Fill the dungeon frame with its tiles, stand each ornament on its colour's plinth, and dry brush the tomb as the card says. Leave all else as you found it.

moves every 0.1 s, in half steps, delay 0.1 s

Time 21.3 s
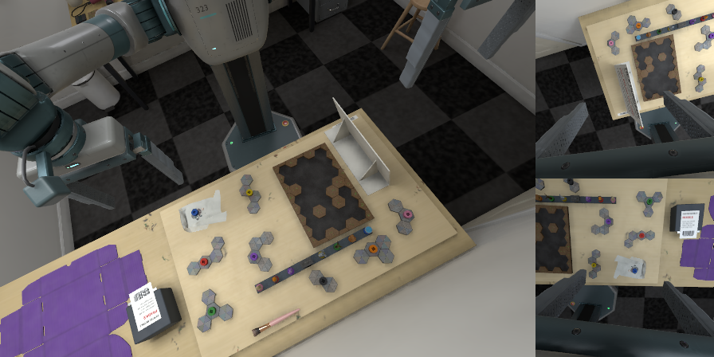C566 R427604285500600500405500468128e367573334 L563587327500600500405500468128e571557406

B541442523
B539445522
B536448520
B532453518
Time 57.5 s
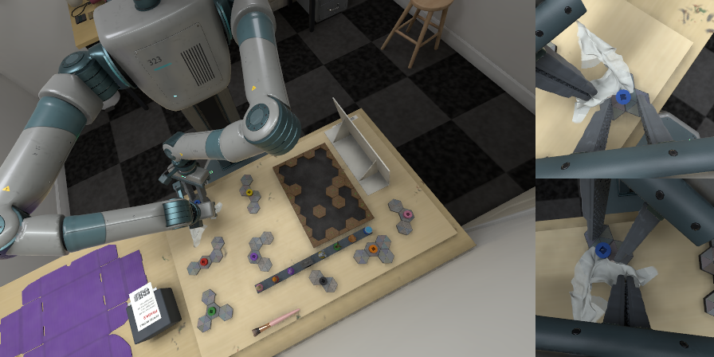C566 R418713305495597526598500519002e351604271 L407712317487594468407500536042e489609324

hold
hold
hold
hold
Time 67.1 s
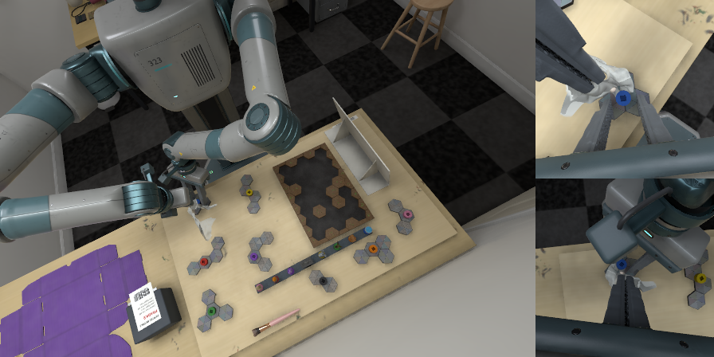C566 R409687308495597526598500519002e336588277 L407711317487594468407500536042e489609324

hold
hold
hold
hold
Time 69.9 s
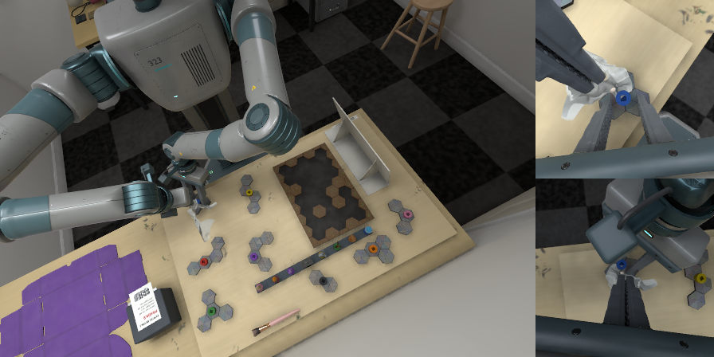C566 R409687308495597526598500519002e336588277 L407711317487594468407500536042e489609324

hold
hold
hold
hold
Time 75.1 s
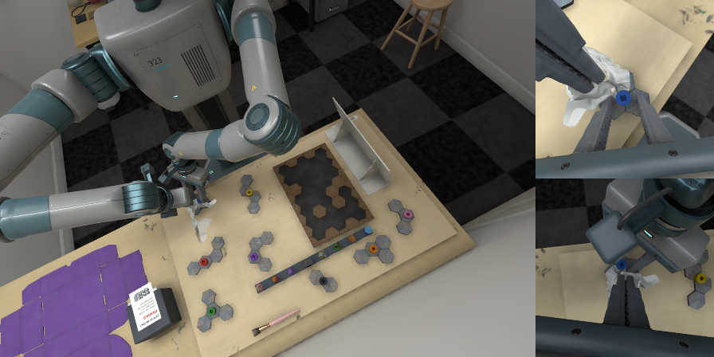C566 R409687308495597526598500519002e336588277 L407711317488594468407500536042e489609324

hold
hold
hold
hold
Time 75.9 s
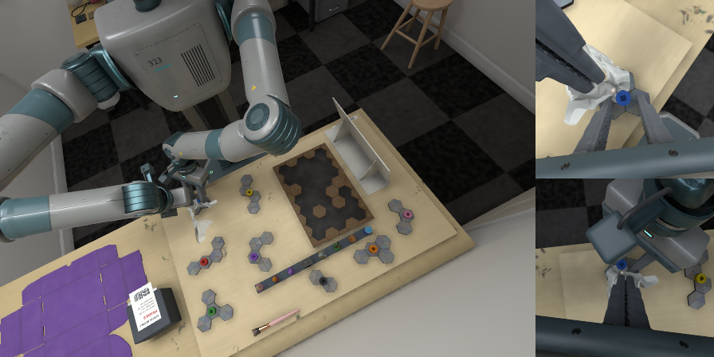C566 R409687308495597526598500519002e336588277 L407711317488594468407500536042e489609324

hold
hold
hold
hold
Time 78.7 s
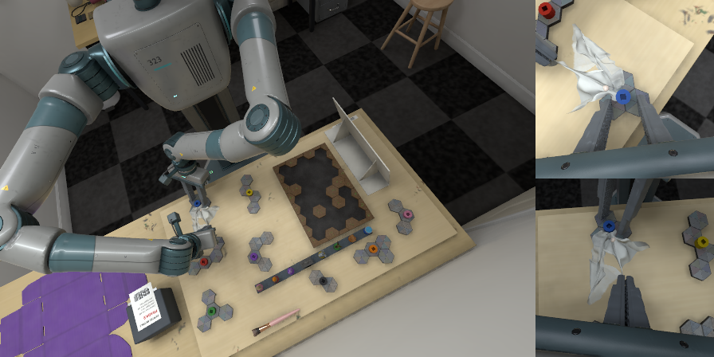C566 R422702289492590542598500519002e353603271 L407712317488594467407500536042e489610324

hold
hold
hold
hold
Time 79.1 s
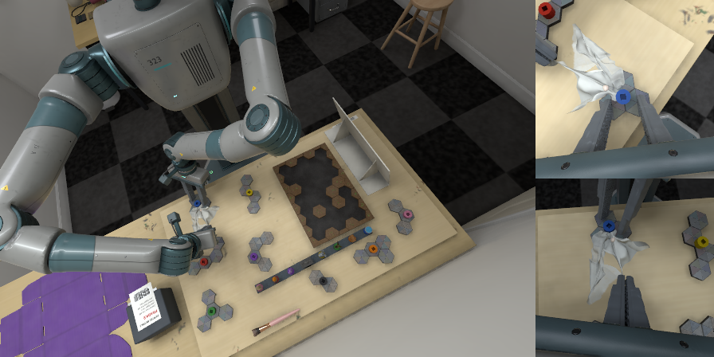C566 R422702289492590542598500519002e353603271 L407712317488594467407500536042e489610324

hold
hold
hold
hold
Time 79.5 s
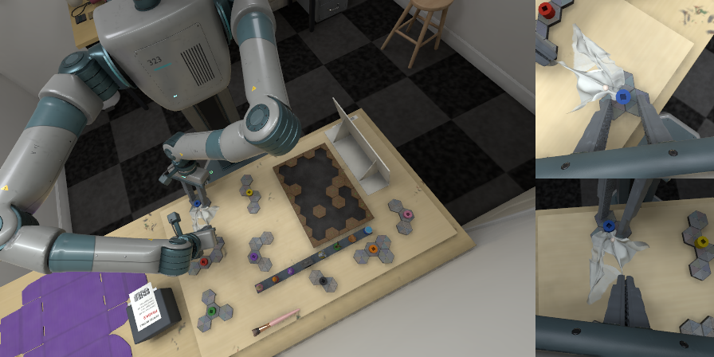C566 R422702289492590542598500519002e353603271 L407712317488594467407500536042e489610324

hold
hold
hold
hold
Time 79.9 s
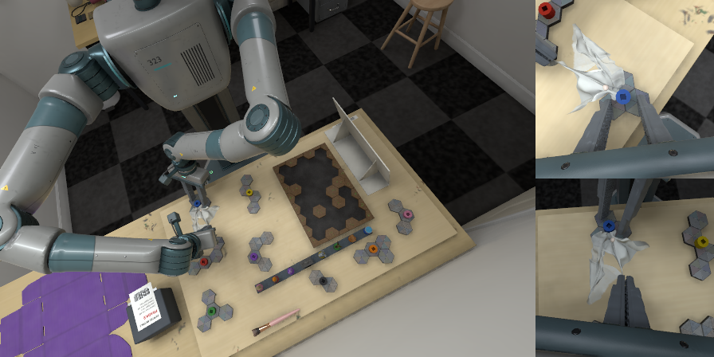C566 R422702289492590542598500519002e353603271 L407712317488594467407500536042e489610324

hold
hold
hold
hold
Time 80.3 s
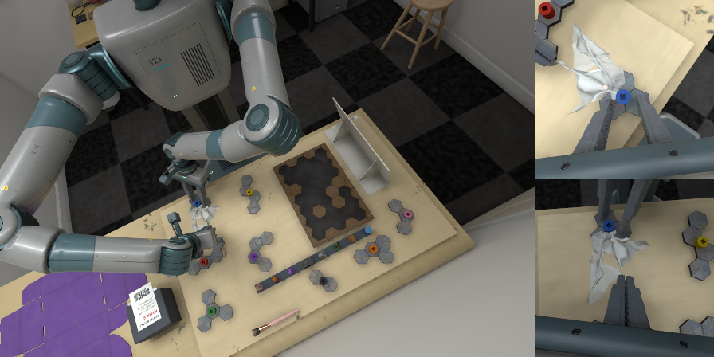C566 R422702289492590542598500519002e353603271 L407712317488594467407500536042e489610324

hold
hold
hold
hold
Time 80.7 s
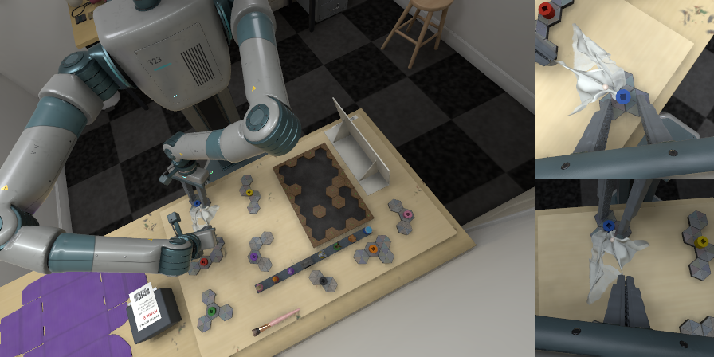C566 R422702289492590542598500519002e353603271 L407712317488594467407500536042e489610324

hold
hold
hold
hold
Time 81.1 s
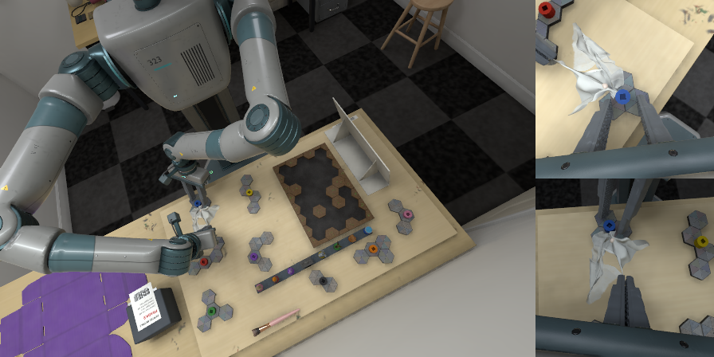C566 R422702289492590542598500519002e353603271 L407712317488594467407500536042e489610324

hold
hold
hold
hold
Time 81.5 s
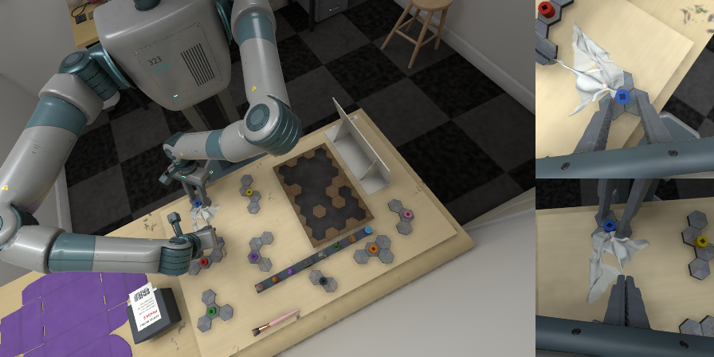C566 R422702289492590542598500519002e353603271 L407712317488594468407500536042e489610324

hold
hold
hold
hold
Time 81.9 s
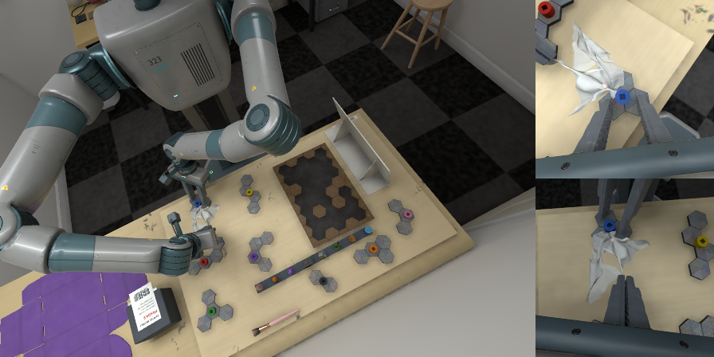C566 R422702289492590542598500519002e353603271 L407712317488594468407500536042e489610324

hold
hold
hold
hold
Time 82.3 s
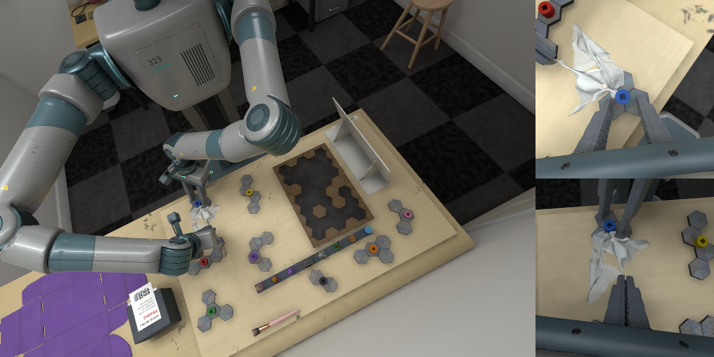C566 R422702289492590542598500519002e353603271 L407712317488594468407500536042e489610324

hold
hold
hold
hold
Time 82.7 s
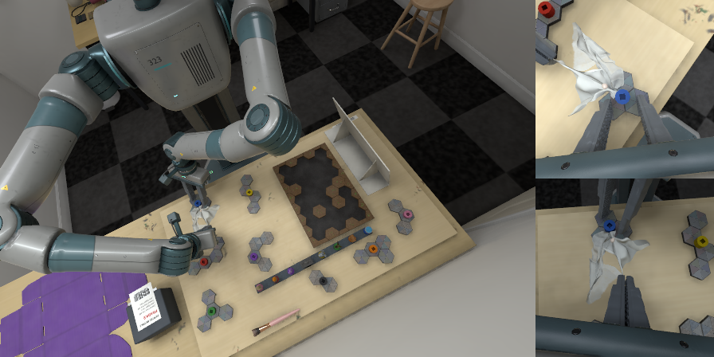C566 R422702289492590542598500519002e353603271 L407712317488594468407500536042e489610324

hold
hold
hold
hold
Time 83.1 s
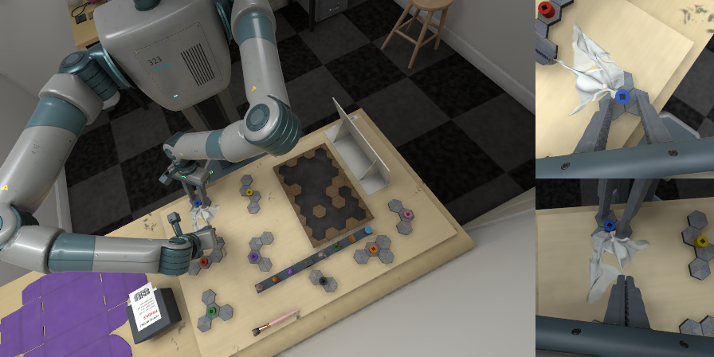C566 R422702289492590542598500519002e353603271 L407712317488594468407500536042e489610324

hold
hold
hold
hold
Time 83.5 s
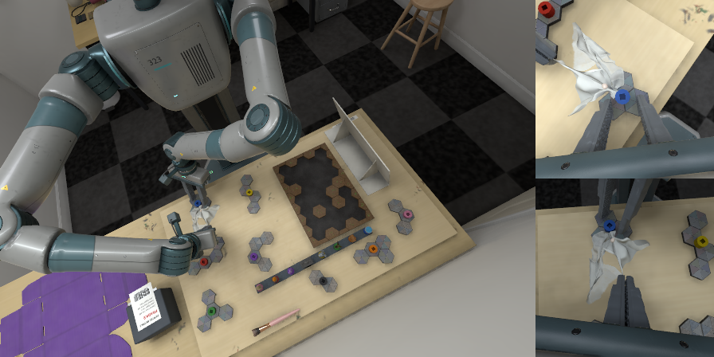C566 R422702289492590542598500519002e353603271 L407712317488594468407500536042e489610324

hold
hold
hold
hold
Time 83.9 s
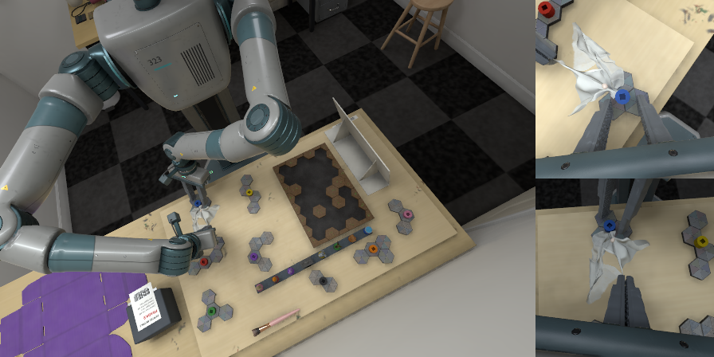C566 R422702289492590542598500519002e353603271 L407712317488594468407500536042e489610324

hold
hold
hold
hold
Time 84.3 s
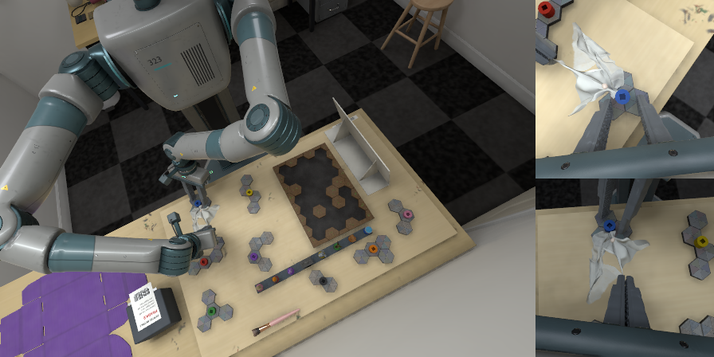C566 R422702289492590542598500519002e353603271 L407712317488594468407500536042e489610324

hold
hold
hold
hold
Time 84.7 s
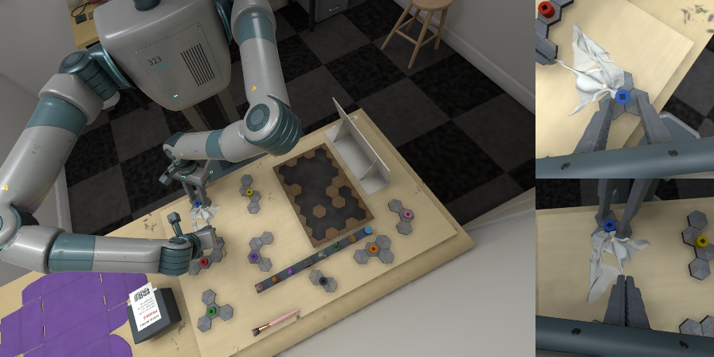C566 R422702289492590542598500519002e353603271 L407712317488594468407500536042e489610324

hold
hold
hold
hold
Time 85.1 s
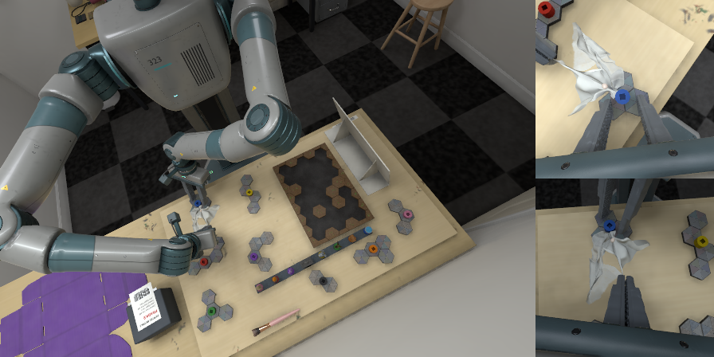C566 R422702289492590542598500519002e353603271 L407712317488594468407500536042e489610324

hold
hold
hold
hold
hold
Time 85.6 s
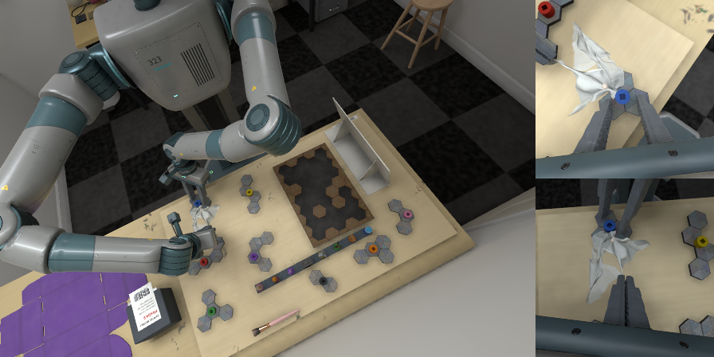C566 R422702289492590542598500519002e353603271 L407712317488594468407500536042e489610324

hold
hold
hold
hold
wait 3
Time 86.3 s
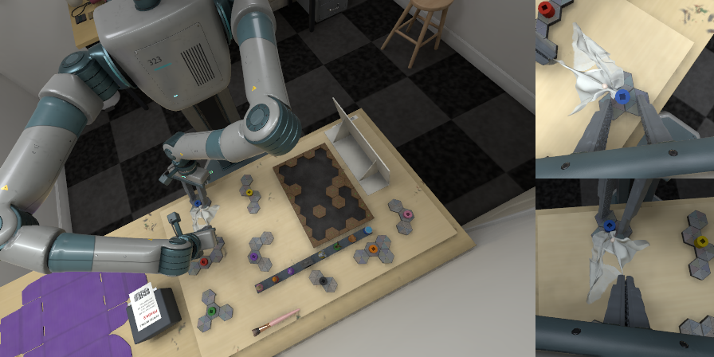C566 R422702289492590542598500519002e353603271 L407712317488594468407500536042e489610324

hold
hold
hold
R490496493497510500500 L500512503
R478496488497520500500 L500514503
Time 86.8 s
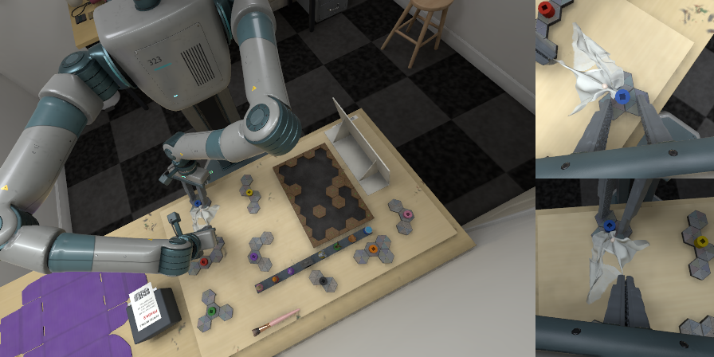C566 R422702289492590542598500519002e353603271 L407712317488594468407500536042e489610324

R462496480497530500500
R454498480499534499500
R451500480499538499500
R450502481500540500500
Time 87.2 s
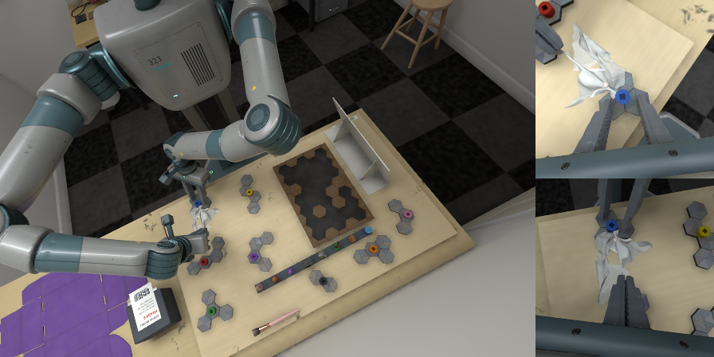C566 R417702286498591542600500505002e344603272 L407712317488594467407500536042e489610324

R448502486500540500500
R448506488500538500500
R448508491499536499500
R451512494497534500500
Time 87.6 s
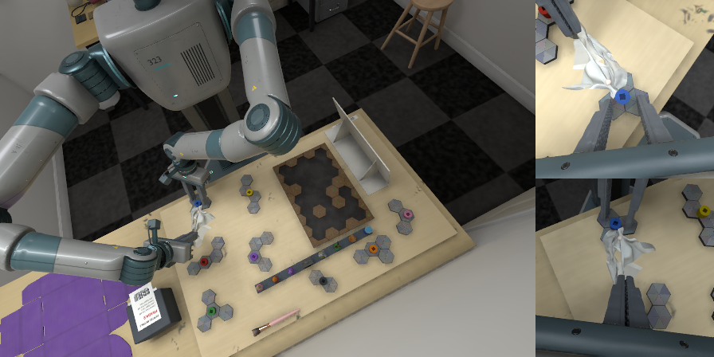C566 R409703284507591542598500483002e331603276 L407712317488594468407500536042e489610324

R453514497499530501500
R458518499499528501500
R460520502500526500500e444526525
R462522503500526500500e443530526
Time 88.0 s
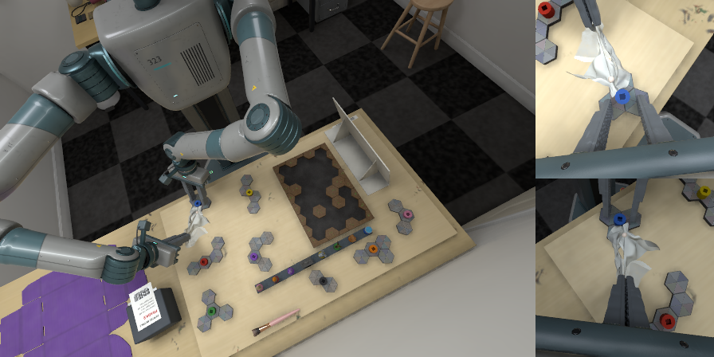C566 R401706283515591540594500465002e320605280 L407712317487594467407500536042e489610324

R465520503500524500500
R470516503499520501500
R481510504
hold
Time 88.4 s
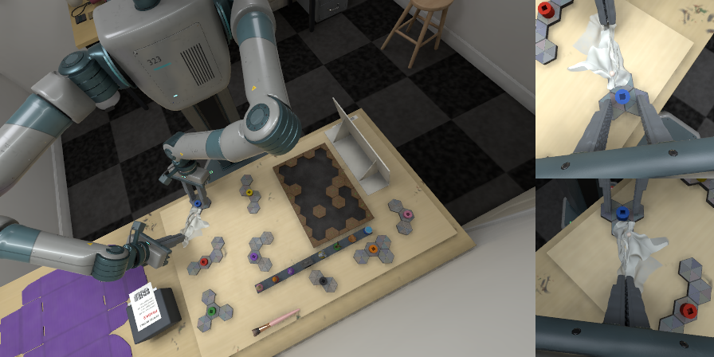C566 R395709284520591537588500452002e311609284 L407712317487594468407500536042e489610324

hold
R500498503
hold
hold
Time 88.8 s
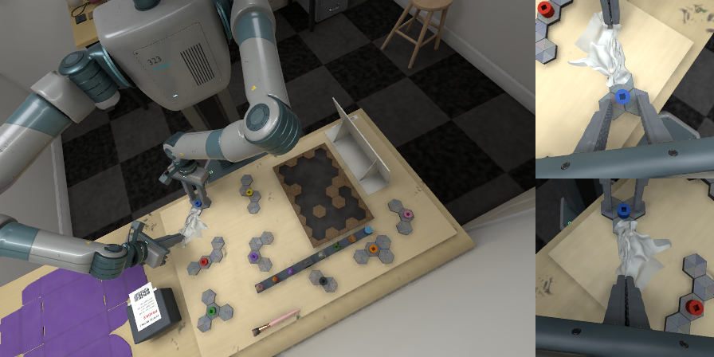C566 R394710284521591536587500450002e309609285 L407712317488594468407500536042e489610324

hold
R500500500
hold
hold
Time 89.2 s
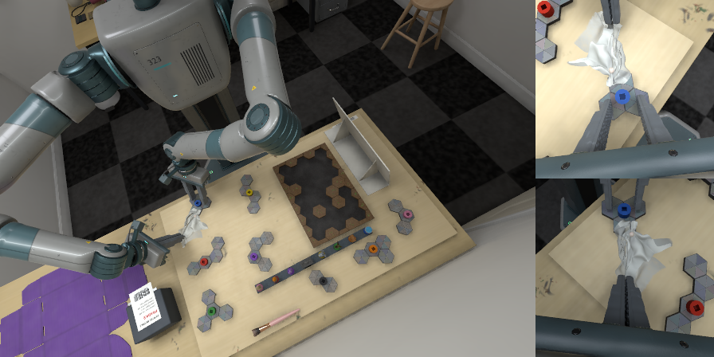C566 R394710284521591536587500450002e309609285 L407712317488594468407500536042e489610324

R500500500
hold
hold
hold
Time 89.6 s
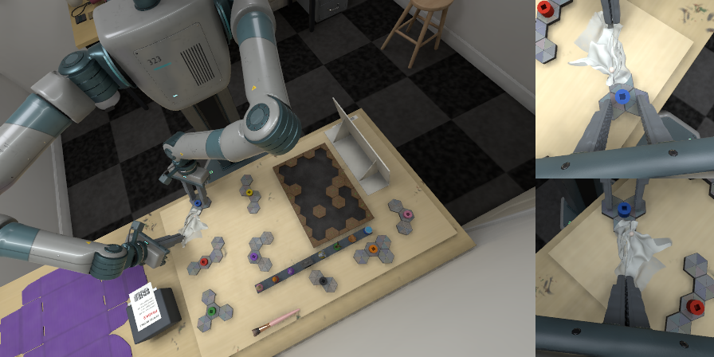C566 R394710284521591536587500450002e309609285 L407712317488594468407500536042e489610324

hold
hold
hold
hold
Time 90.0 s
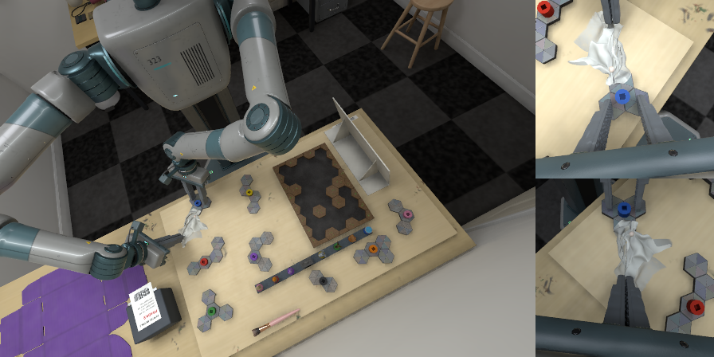C566 R394710284521591536587500450002e309609285 L407712317488594468407500536042e489610324

hold
hold
hold
hold
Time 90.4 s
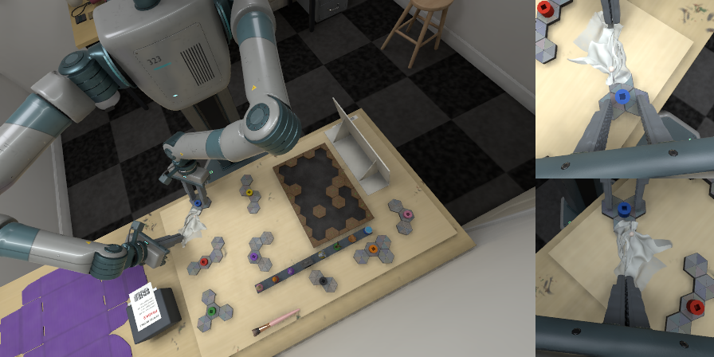C566 R394710284521591536587500450002e309609285 L407712317488594468407500536042e489610324

hold
hold
hold
hold
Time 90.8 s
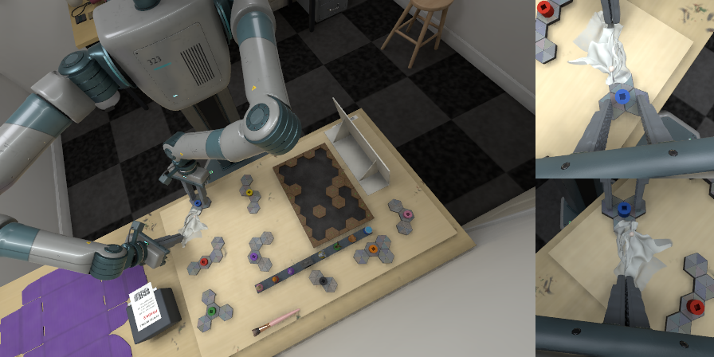C566 R394710284521591536587500450002e309609285 L407712317488594468407500536042e489610324

hold
hold
hold
hold
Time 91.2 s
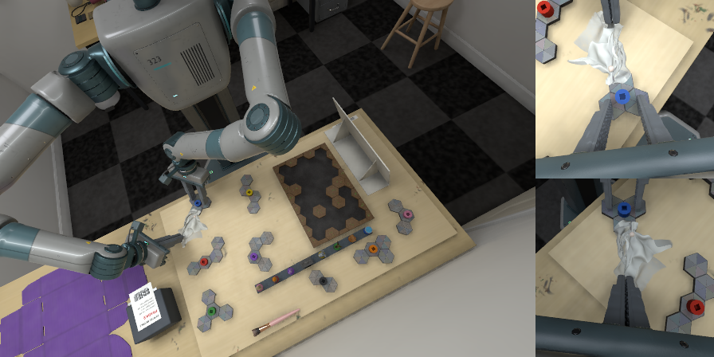C566 R394710284521591536587500450002e309609285 L407712317488594468407500536042e489610324

hold
hold
hold
hold
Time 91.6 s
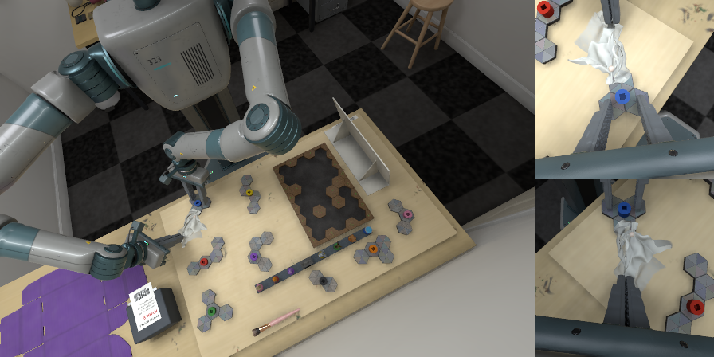C566 R394710284521591536587500450002e309609285 L407712317488594468407500536042e489610324

hold
hold
hold
hold
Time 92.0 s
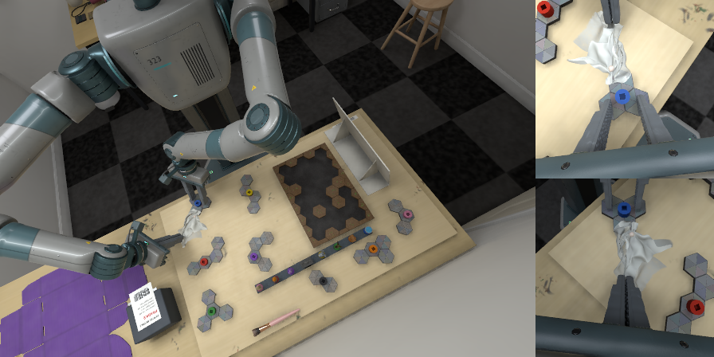C566 R394710284521591536587500450002e309609285 L407712317488594468407500536042e489610324

hold
hold
L500506500
L500498500501500499500
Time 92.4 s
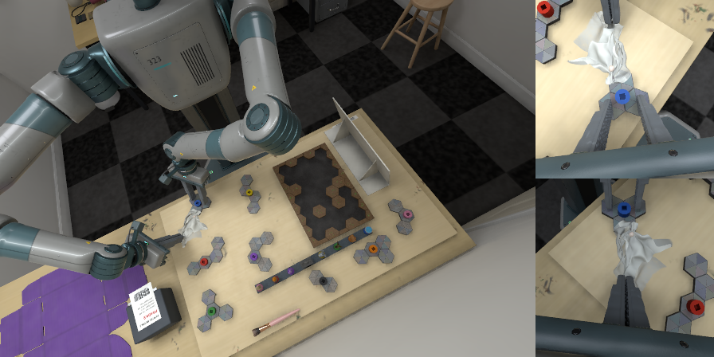C566 R394710284521591536587500450002e309609285 L407712317488594468407500536042e489610324

L500496497507500496500
L499494493516500493500
L498496489524500491500
L496498487527500491500
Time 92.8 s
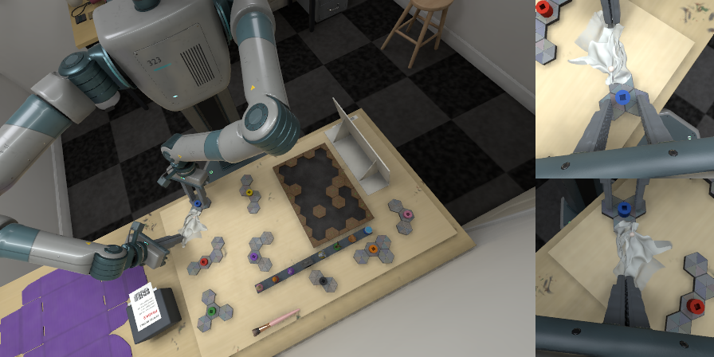C566 R394711283521591537587500450002e309609285 L407712316489595471407500536042e488608324

L496502490523500492500
L497502494517500495500
L499502499510500496500
Le492498500
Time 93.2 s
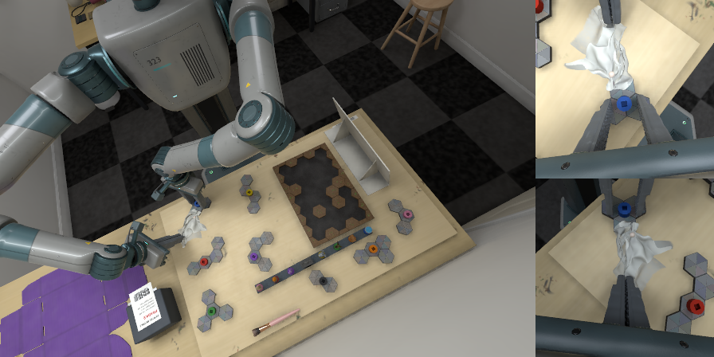C566 R394710283521591536587500450002e309609285 L406712314494599485407500536042e486606323

Re501500499
L500500503500500500460
L500498503500500500460
L501500504500500500467
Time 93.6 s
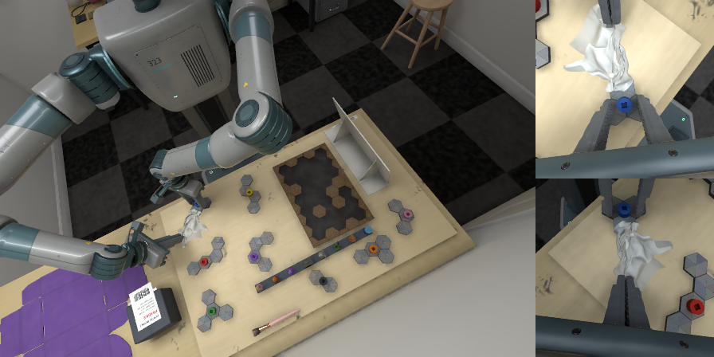C566 R394710283521591536587500450002e309609285 L406712314495599487407500536033e484605323

hold
L501500504
L505498514
L512494527
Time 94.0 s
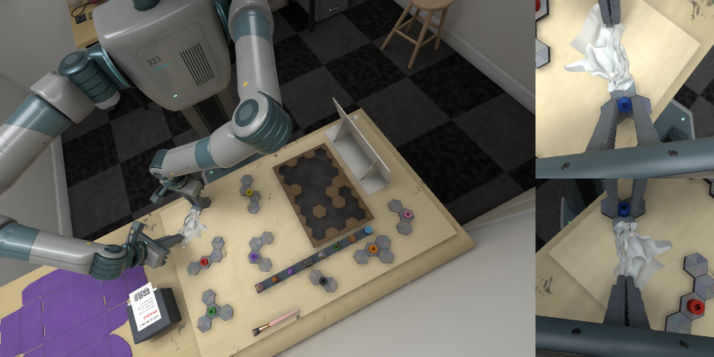C566 R394711283521591537587500450002e309609285 L406712314495599487407500536023e484605323

L516484537
L517474542
L514468539
L513468534
